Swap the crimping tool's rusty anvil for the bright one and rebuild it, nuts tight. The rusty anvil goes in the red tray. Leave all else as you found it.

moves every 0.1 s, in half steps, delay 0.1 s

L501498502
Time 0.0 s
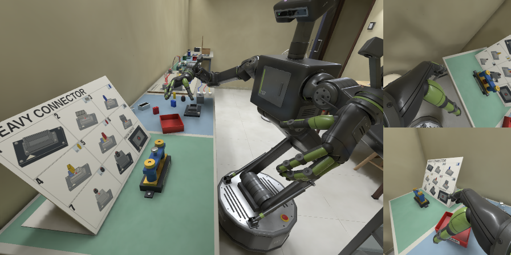C531 R490570439515565425411476461096t515488623i521606624m504606625r487607622l472604602e540578545 L553553325437560549531462587096t515512623i521394624m504394625r487393622l472396602e641573315

R501494502 L501494502
R501482502e500484500 L500482500e500484500
R499466503e500466500 L500466500e500468500
R498454501e497456499 L498454501e499454498
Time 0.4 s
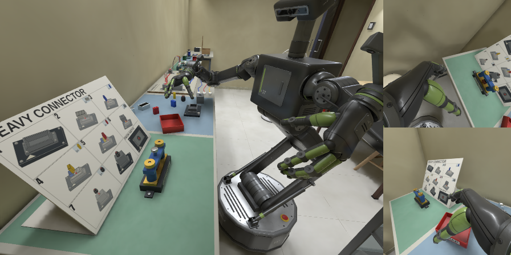C531 R490567439515565425411476461096t515488623i521606624m504606625r487607622l472604602e540577545 L553550325437560549531461587096t515512623i521394624m504394625r487393622l472396602e641572315

R500450500e496456497 L499448503e498450497
R500450500e497456499 L501450502e499452498
R501458502e500458500 L501458502e500460500
R501462502e501462502 L500460500e500462500
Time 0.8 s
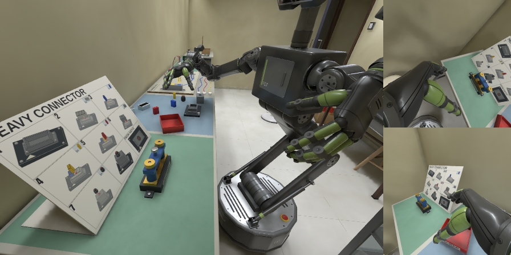C531 R490557439515565425411476461096t515488623i521606624m504606625r487607622l472604602e539567544 L553540325437560549531462587096t515512623i521394624m504394625r487393622l472396602e641561314

R501460502e500462500 L500458500e500460500
R501460502e500462500 L501460502e500462500
R501464502e502464499 L501464502e501466502
R501470502e505464502 L501470502e501470506
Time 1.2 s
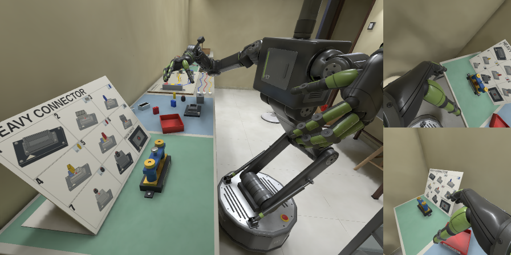C531 R490549439515565425411476461096t515488623i521606624m504606625r487607622l472604602e539558545 L553531325437560549531461587096t515512623i521394624m504394625r487393622l472396602e641552314

R500484500e505476502 L501482502e501484506
hold
R501500502
hold
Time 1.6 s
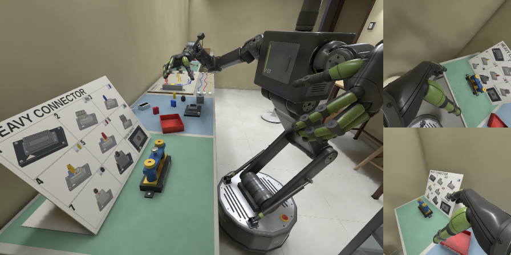C531 R490546439515565425411476461096t515488623i521606624m504606625r487607622l472604602e540553545 L553529325437560549531461587096t515512623i521394624m504394625r487393622l472396602e641549315

L501496502
hold
B505504500
B515512500
B528521500
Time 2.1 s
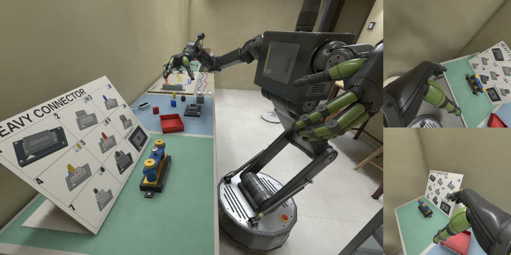C531 R490546439515564425411476461096t515488623i521606624m504606625r487607622l472604602e539553544 L553528325437560549531462587096t515512623i521394624m504394625r487393622l472396602e640549314

B537528500
B541531501
B540530501
B533525500
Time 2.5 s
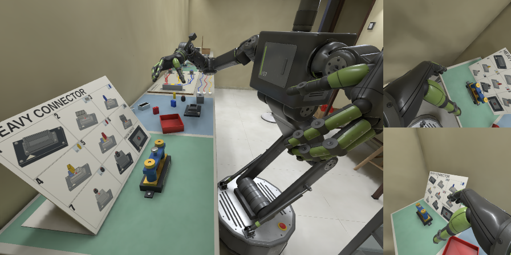C531 R479546423515565425411476461096t515488623i521606624m504606625r487607622l472604602e528554529 L541529309437560549531461587096t515512623i521394624m504394625r487393622l472396602e630548300

B521516500
hold
hold
hold
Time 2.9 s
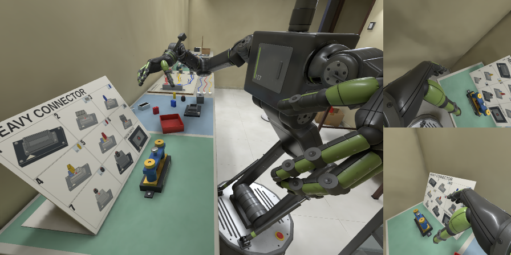C531 R471546412515565425411476461096t515488623i521606624m504606625r487607622l472604602e522553520 L534529298437560549531461587096t515512623i521394624m504394625r487393622l472396602e622549289

hold
hold
hold
hold
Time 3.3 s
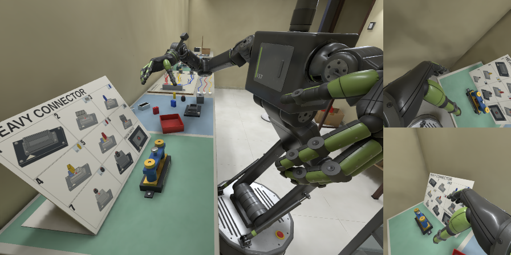C531 R472546414515564425411476461096t515488623i521606624m504606625r487607622l472604602e521553520 L535528300436560549531462587096t515512623i521394624m504394625r487393622l472396602e623549290

hold
hold
R498510524510506510500t500506501i500494501m500493500r500493500l500495503
R495524544523512521500t500512501i500488501m500488500r500488500l500491505
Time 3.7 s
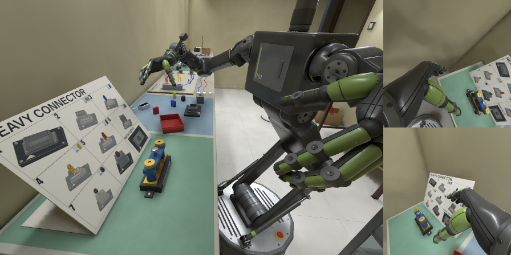C531 R472546414515565425411476461096t515488623i521606624m504606625r487607622l472604602e521553519 L535528300437560549531461587096t515512623i521394624m504394625r487393622l472396602e623549290

R494532554535518533500t500512501i500486501m500488500r500488500l500491504
R495534556541522541500t500512500i500489500m500488500r500488500l501490504
R496532555545524543500t500512500i500489500m500488500r500488500l501492503
R494532551545524543500t500512500i500490500m500488500r500489500l500490502
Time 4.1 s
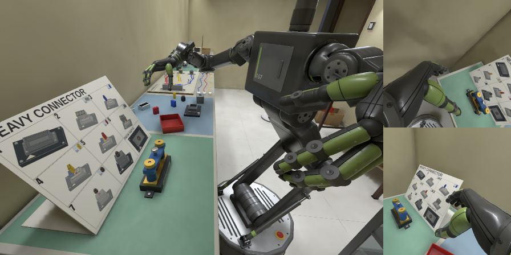C531 R469553425489581442414464465075t515502624i521590626m504592625r488592622l472594607e527549527 L535528300437560549531461587096t515512623i521394624m504394625r487393622l472396602e623549290

R494528542537520537500t500513500i500494500m500497500r500495500l500494501
R495522535528514530500t500503500i500497500m500496500r500496500
R494520531526512526500t501513498i500492499m500495499r500498500l500498500e519536494
R496514521523510524500t500498500i500499500m500498500l500499500e532604459
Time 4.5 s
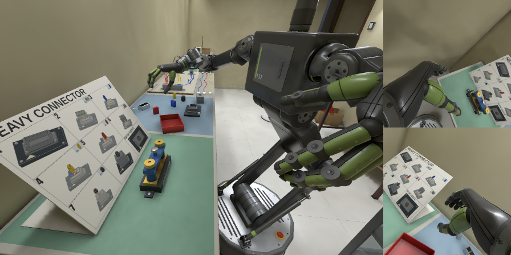C531 R467560435459586469421449466052t515515624i521581626m504583625r488582622l472585610e531549529 L535528300437560549531461587096t515512623i521394624m504394625r487393622l472396602e623549290

R496508514514506517500l500499500e550660414
R496516525510508510500m500501500e571670382
R496520530508508507500e571636377
R499520526510506506500e563600380
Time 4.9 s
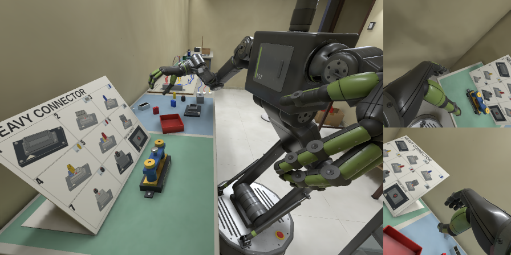C531 R465562440445582482426443464051t515514624i521580626m504581625r488581622l473583610e542578514 L535528300437560549531462587096t515512623i521394624m504394625r487393622l472396602e623549290

R499516519e543560409
Re520524459
R499502503
R499498503
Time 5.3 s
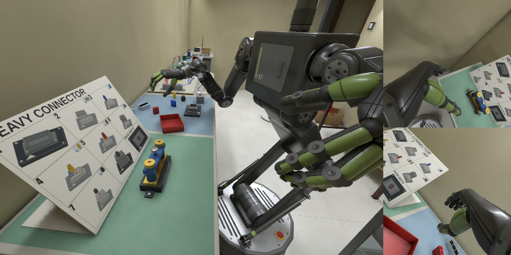C531 R465566444443581487427442463051t515514624i521580626m504580625r488581622l473583610e552592496 L535528299437560549531461587096t515512623i521394624m504394625r487393622l472396602e623549290

hold
hold
L497500502
L492502502498502501500
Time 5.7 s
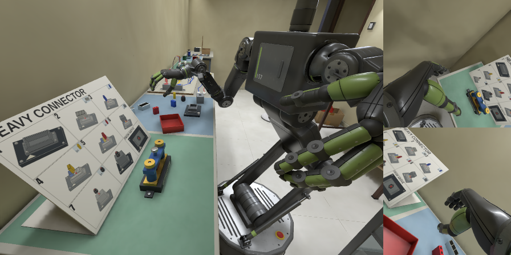C531 R465566444443581487427442463051t515514624i521580626m504580625r488581622l473583610e552592496 L535528300437560549531462587096t515512623i521394624m504394625r487393622l472396602e623549290

L487502505498506501500e490504499
L483506507498508501500e484508500
L477506508497508502500e486508499
L473508508495508503500e484506500
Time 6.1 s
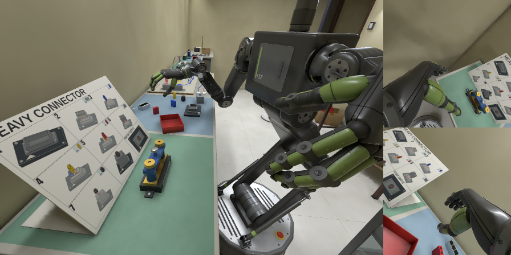C531 R465566444443581487427442463051t515514624i521580626m504580625r488581622l473583610e552592496 L532529300438560551534462586096t515512623i521394624m504394625r487393622l472396602e621549290

L467510511495510503500e481508499
L464512513495514503500e477510499
L459514516493516504500e474510499
L454514521491516505500e471508498
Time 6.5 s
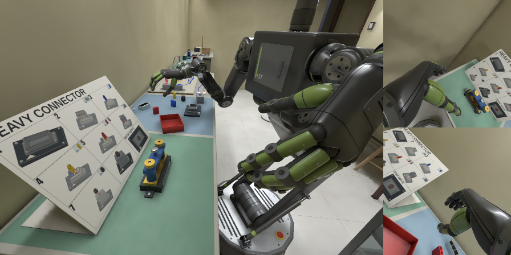C531 R465566444443581487427442463051t515514624i521580626m504580625r488581622l473583610e552592496 L526532302441561553542466584096t515512623i521394624m504394625r487393622l472396602e617551290

L452514525489518504500e467508498
L449516528487520505500e463508500
L447516532485520506500e463506500
L445518538483522507500e459502500
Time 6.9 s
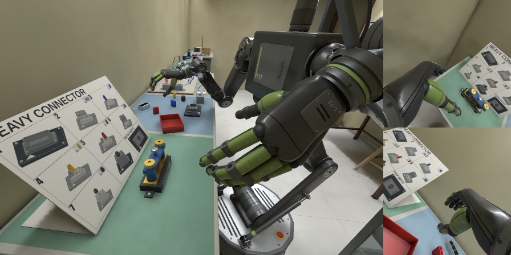C531 R465566444443581487427442463051t515514624i521580626m504580625r488581622l473583610e552592496 L515536307447564556554474580096t515512623i521394624m504394625r487393622l472396602e610552289

L445516540481524506500
L444518543479524507500
L446518547478524506500e456496499
L448518550476526507500e458488498
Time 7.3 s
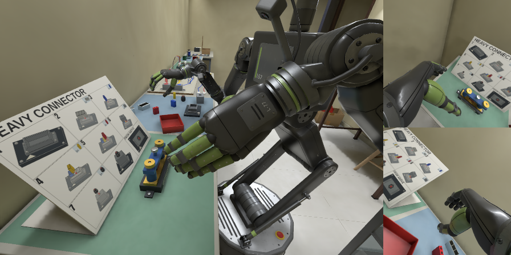C531 R465566444443581487427442463051t515514624i521580626m504580625r488581622l473583610e552592496 L503541315454569556569488572096t515512623i521394624m504394625r487393622l472396602e600553289

L451516551474526508500e460486497
L453518552473526508500e459484500
L457518550470526508500e459482500
L458518549470526508500e459478500
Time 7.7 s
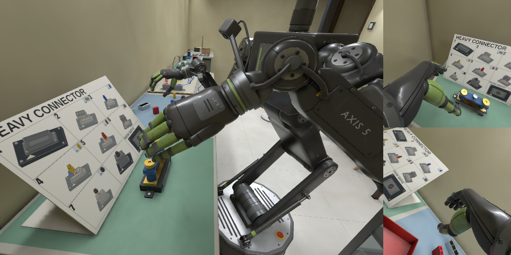C531 R464566444443581487427442463051t515514624i521580626m504580625r488581622l473583610e552592496 L492545325462578550582504557096t515512623i521394624m504394625r487393622l472396602e590550288

L464520546470524508500e462476501
L469520543467524507500e464476502
L471520539467524507500e467476503
L474518535470522508500e472472500
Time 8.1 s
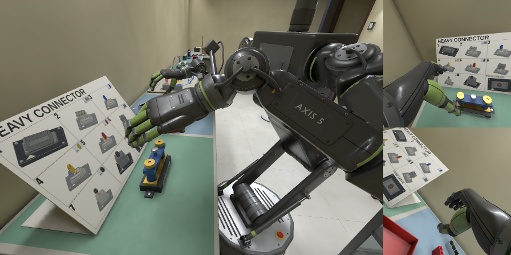C531 R464566444443581487427442463051t515514624i521580626m504580625r488581622l473583610e552592496 L483551334466587536591519538096t515512623i521394624m504394625r487393622l472396602e582545289

L478518531472522507500e473474501
L481518524472520504500e476476502
L486516520473518506500e479476503
L487514519475516505500e482476501
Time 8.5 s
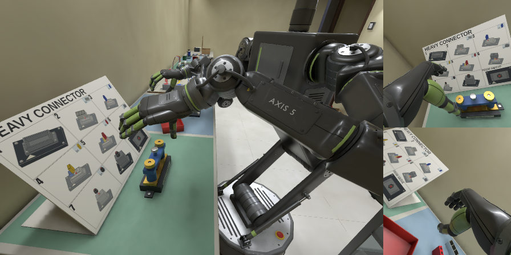C531 R464566444443581487427442463051t515514624i521580626m504580625r488581622l473583610e552592496 L477556339468592522594529517096t515512623i521394624m504394625r487393622l472396602e575539289

L489512513477514504500e481480504
L492510509480512505500e488478500
L495510507483510503500e491486500
L496506505488508502500e490490503
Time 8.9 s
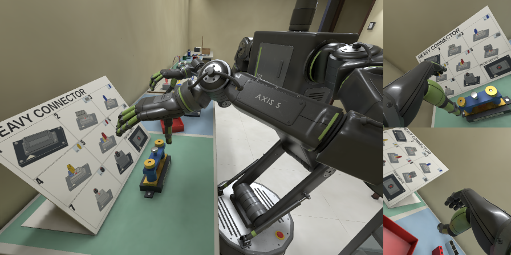C531 R464566444443581487427442463051t515514624i521580626m504580625r488581622l473583610e552592496 L474559342467594509594533500096t515512623i521394624m504394625r487393622l472396602e571534289

L497504504489508501500
L499502503
L501500502498502501500
hold
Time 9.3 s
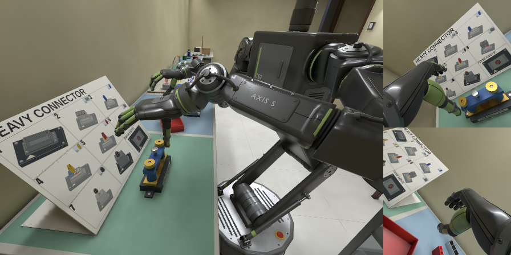C531 R464566444443581487427442463051t515514624i521580626m504580625r488581622l473583610e552592496 L473560342466594503594534493096t515512623i521394624m504394625r487393622l472396602e570533290

hold
hold
hold
hold
L503496501
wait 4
Li498500500m500512501r500507501l500501500
Li496500500m500543488r500533498l502518507
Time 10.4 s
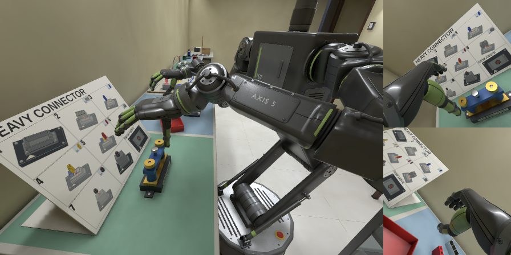C531 R464566444443581487427442463051t515514624i521580626m504580625r488581622l473583610e552592496 L473560342466594503594534493096t515512623i521394624m504394625r487393622l472396602e570533290

Li495500500m501558464r502561474l505549500
Lm502543455r502554453l507562474
Li498500500m502519466r504529452l505543454
Ll503514462
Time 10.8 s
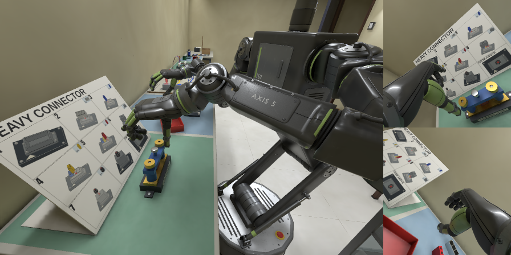C531 R464566444443581487427442463051t515514624i521580626m504580625r488581622l473583610e552592496 L473560342466594503594534493073t515512623i516396624m505452593r489454596l475447601e570533290

Lm500502493r500501492l501500481
Lm500500496r500500495l501499493
L504498511t500490501i500510501m500500497e496492500
L509502532t500488501i500511501e487498505
